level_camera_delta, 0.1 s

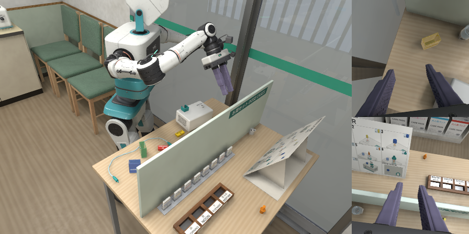R 249 536 884, 42 82 -40, -70 0 -71, 30. L 349 757 1310, 33 93 -13, -35 0 -94, 60. Base. Camera 972, 3 62 79, 100 -5 0

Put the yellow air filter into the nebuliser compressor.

R467541490501499502500 L500500500500500500500 B500500500
